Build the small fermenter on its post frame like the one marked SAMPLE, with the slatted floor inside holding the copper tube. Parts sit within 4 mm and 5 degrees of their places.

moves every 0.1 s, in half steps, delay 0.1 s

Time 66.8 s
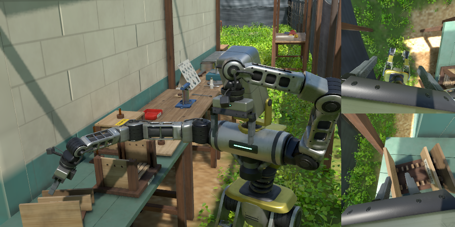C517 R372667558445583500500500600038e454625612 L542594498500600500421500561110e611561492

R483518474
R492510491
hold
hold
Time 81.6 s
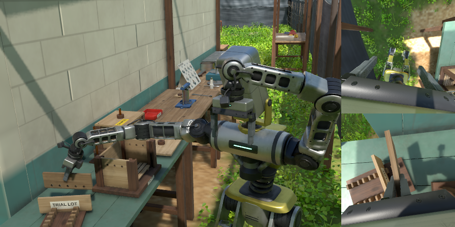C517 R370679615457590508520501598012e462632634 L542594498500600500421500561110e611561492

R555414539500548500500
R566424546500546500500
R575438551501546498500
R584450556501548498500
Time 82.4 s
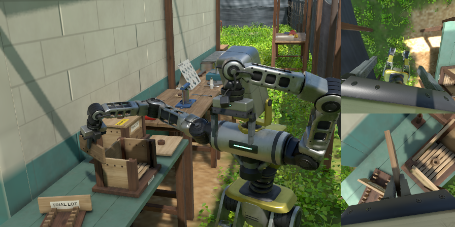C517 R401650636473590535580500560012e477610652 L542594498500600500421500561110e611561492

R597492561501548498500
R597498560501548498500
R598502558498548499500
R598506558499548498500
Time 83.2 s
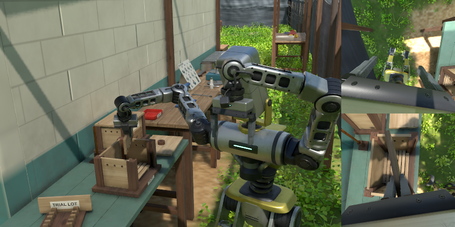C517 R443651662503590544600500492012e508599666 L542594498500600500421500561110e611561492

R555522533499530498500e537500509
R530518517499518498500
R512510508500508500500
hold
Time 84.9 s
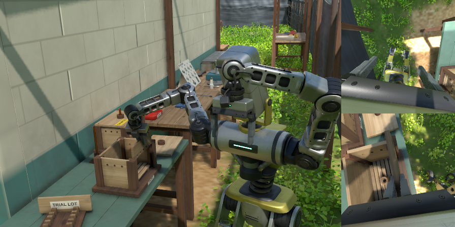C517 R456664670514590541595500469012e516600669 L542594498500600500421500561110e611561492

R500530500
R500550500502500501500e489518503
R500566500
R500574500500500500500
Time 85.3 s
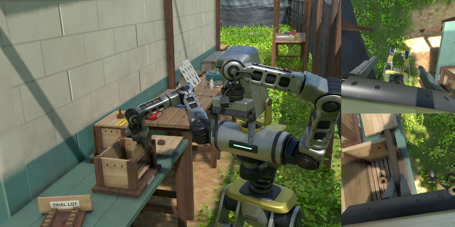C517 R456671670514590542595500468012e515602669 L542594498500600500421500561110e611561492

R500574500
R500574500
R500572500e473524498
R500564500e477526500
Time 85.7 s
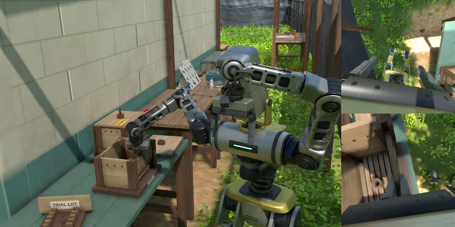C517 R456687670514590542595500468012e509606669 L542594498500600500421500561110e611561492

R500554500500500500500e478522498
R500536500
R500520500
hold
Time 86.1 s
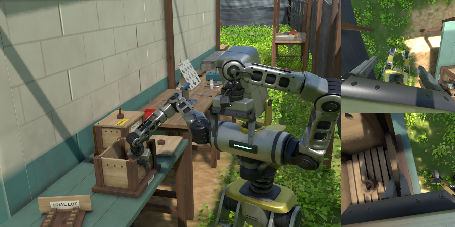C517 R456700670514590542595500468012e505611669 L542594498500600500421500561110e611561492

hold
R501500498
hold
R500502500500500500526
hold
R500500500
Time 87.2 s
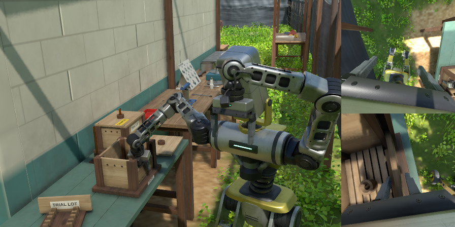C517 R456700670514590542595500468038e504611669 L542594498500600500421500561110e611561492

R496438499500490500500
R489416495500476500500e534474504
R474408482500464500500e529478502
R455410468500458500500e506480495
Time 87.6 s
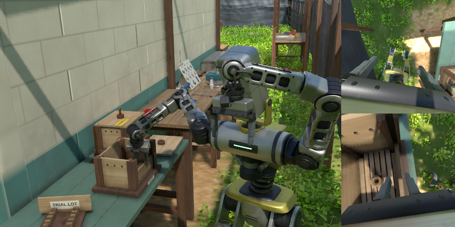C517 R454685669509590543598500480038e510607670 L543594498500600500421500561110e611561492

R438422455500454500500e482486491
R425438443500452500500e462498489
R417454436500454500500e448510487
R412468431500454500500
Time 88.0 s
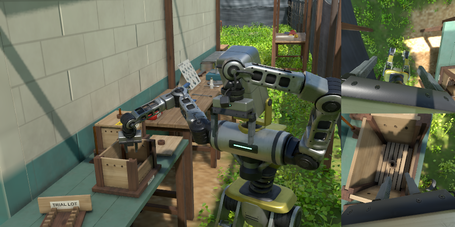C517 R440669658493590543599500515038e507604668 L543594498500600500421500561110e611561492

R410478430500454500500
R411486428500454500500
R411494428500454500500
R409500428499452502500
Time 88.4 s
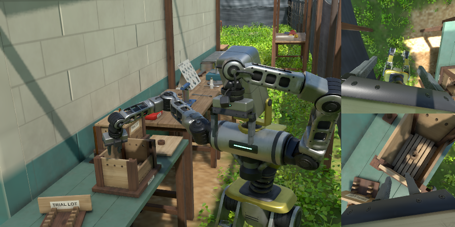C517 R421665642479590539588500548038e493607663 L543594498500600500421500561110e611561492

R409506426499452502500e436536463
R411510426499454502500e437542459
R411516426499454502500
R413522427499454502500
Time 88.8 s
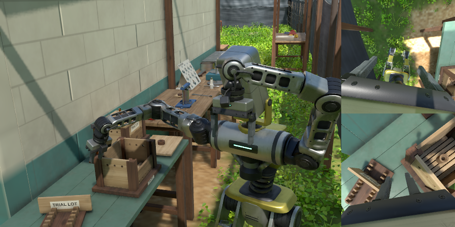C517 R401666626467590528565500576038e479614655 L542594498500600500421500561110e611561492

R414530429500454500500
R416536430500454500500
R418544430499454502500
R423552434499454502500
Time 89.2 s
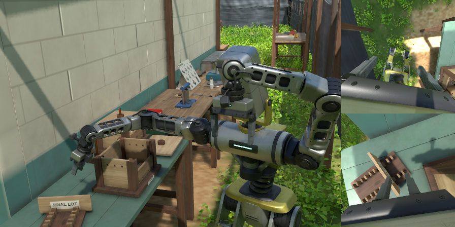C517 R382674610460590515535500594038e467623642 L542594498500600500421500561110e611561492

R435562446499456502500
R450568456499460502500
R470556475499470502500
R486538490499482502500
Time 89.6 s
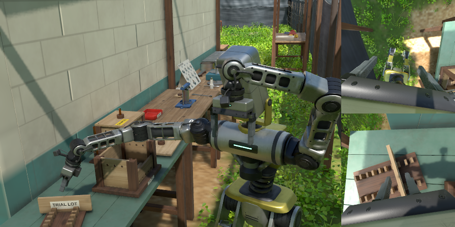C517 R370687599457590501504500600038e459632628 L542594498500600500421500561110e611561492

R496518499499492502500
hold
hold
R499500502500500500500
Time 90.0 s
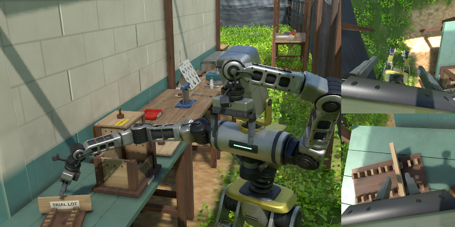C517 R369691598456590499498501600038e459634626 L543594498500600500421500561110e611561492

hold
hold
hold
R501512498
R501528498500498500500
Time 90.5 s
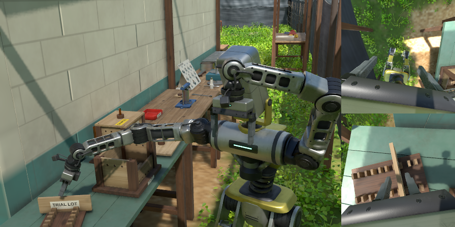C517 R369691598456590499498501600038e459634626 L542594498500600500421500561110e611561492

R500542500
R500546500
R500542500
R500532500
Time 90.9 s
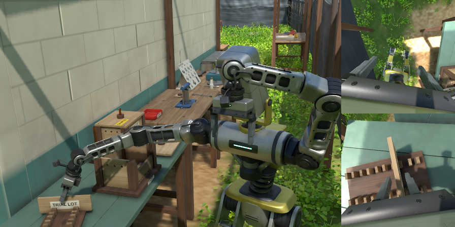C517 R369699598456590498497501600038e459637625 L542594498500600500421500561110e611561492

R500516500
hold
R500500500
R500500500500500500462
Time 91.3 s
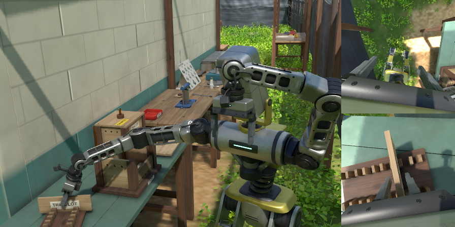C517 R369703598456590498497501600038e459639623 L543594498500600500421500561110e611561492

hold
hold
hold
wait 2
R500484500
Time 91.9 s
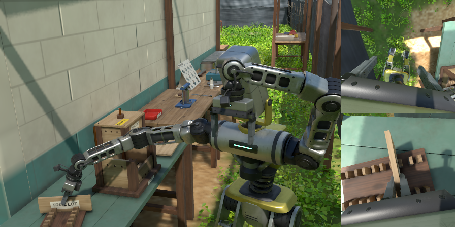C517 R369703598456590498497500600012e459639623 L542594498500600500421500561110e611561492

R500466500
R501438502500510500500
R506414508500520500500
R517400520500532500500
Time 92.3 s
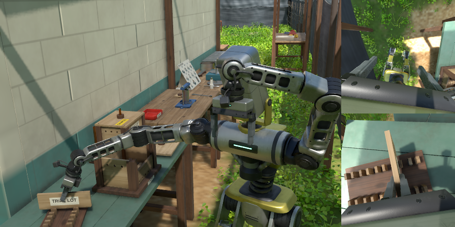C517 R369696598456590500500500600012e459636625 L542594498500600500421500561110e611561492

R532400532500542500500
R548410543500546500500
R558420552500548500500
R568430559500548500500
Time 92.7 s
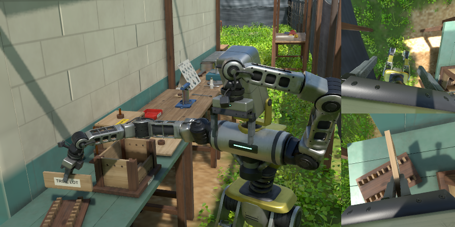C517 R375675605458590512529500596012e461628633 L542594498500600500421500561110e611561492

R573438563501548498500
R579448567499548498500
R582456568498546499500
R586462571501546498500e546474551
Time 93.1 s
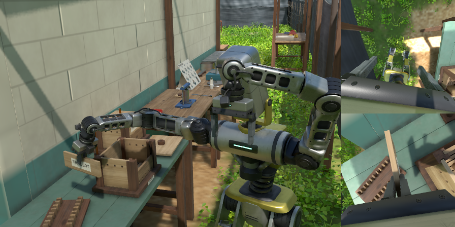C517 R391661618465590526561501579012e469621645 L542594498500600500421500561110e611561492

R588466571501548498500e549482547
R588472571501548498500
R589478572501548498500
R589482572499548498500e565458540
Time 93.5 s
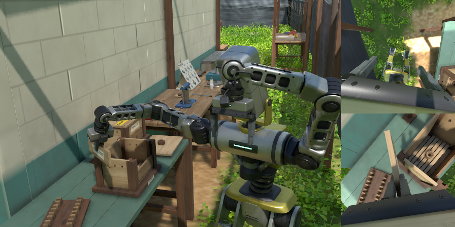C517 R410653634476590537585501552012e480615656 L542594498500600500421500561110e611561492

R589484572499546498500e573438534
R592486571501546498500e580428525
R593492569500548500500e581428515
R590498570500548500500e580448513
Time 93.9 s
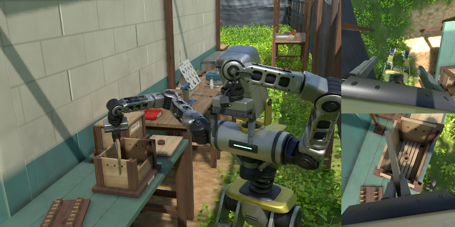C517 R430650650491590542598500519012e496603664 L542594498500600500421500561110e611561492

R588502569501546498500
R583514564501544498500
R574524555500540500500
R550526535500528500500
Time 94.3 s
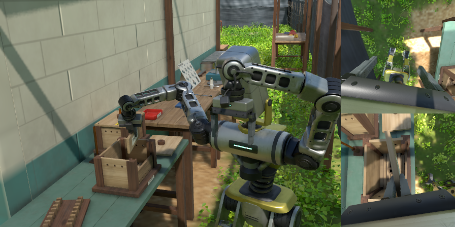C517 R449651665507590543599500484012e513596667 L543594498500600500421500561110e611561492

R524524517500518500500
R507514506
hold
R500500500500500500500
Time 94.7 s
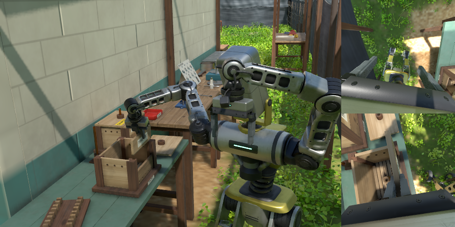C517 R456656670513590541595501469012e517596668 L542594498500600500421500561110e611561492

hold
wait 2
R501510498501500498500
R501522498
R501526498e494512505
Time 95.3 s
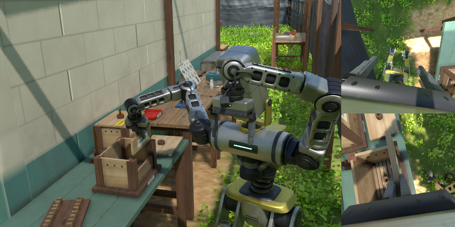C517 R456657670514590541595500468012e517596668 L543594498500600500421500561110e611561492

R501526498
R500522500
R500518500
R501510498
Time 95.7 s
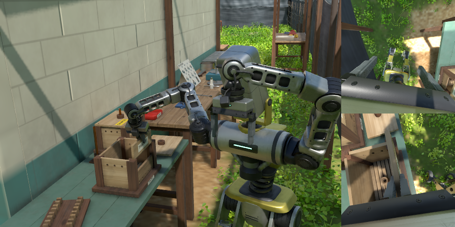C517 R456663670514590541595500468012e516598668 L542594498500600500421500561110e611561492

hold
hold
hold
R499510502
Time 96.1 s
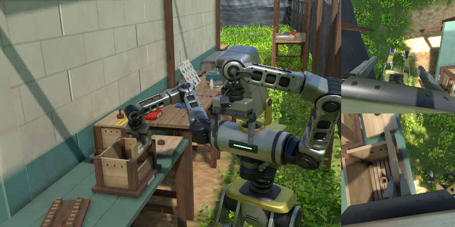C517 R456664670514590541595500469012e516599668 L542594498500600500421500561110e611561492

R499526502
R500544500
R500556500
R500554500e485518502
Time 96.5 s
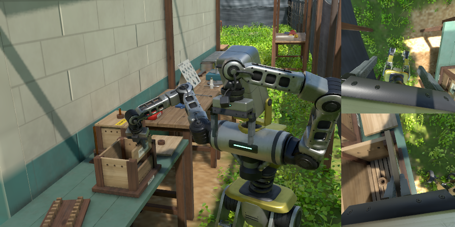C517 R456672670514590541595500468012e514600669 L542594498500600500421500561110e611561492

R500544500e487518502
R500530500500500500500e489512501
R500518500
hold
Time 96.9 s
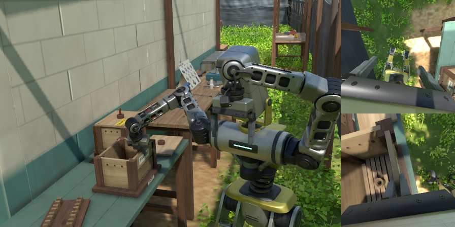C517 R456681670514590542595499468012e512603669 L542594498500600500421500561110e611561492

hold
hold
R500500500
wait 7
R500500500500500500526
hold
hold
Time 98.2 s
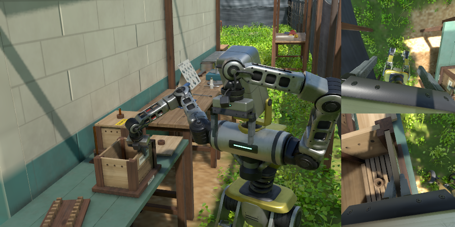C517 R456681670514590541595500468017e511603669 L543594498500600500421500561110e611561492

hold
hold
hold
R500488500
R500474500
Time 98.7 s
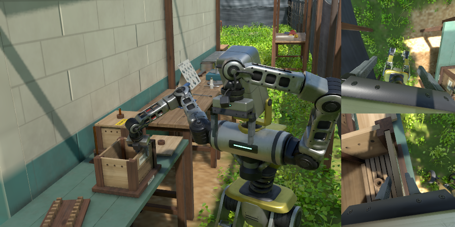C517 R456680670514590541595500468038e511603669 L542594498500600500421500561110e611561492

R502448499
R508426494
R524416482e534476497
R538416471e542478498
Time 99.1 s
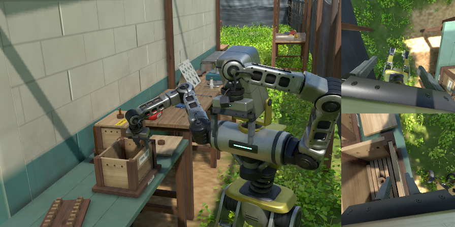C517 R458667669514590542595500468038e515599669 L542594498500600500421500561110e611561492

R547430466e545478496
R552450463e539504503
R539478472e526528512
R522504483e509530511
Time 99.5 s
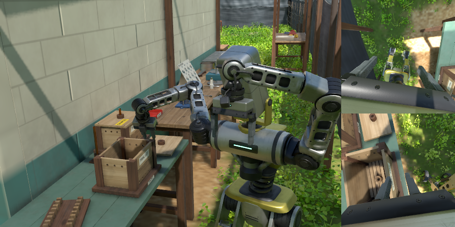C517 R468654661514590542595500469038e525597669 L543594498500600500421500561110e611561492

R508510494e501514504
Re499504502
hold
R500500500
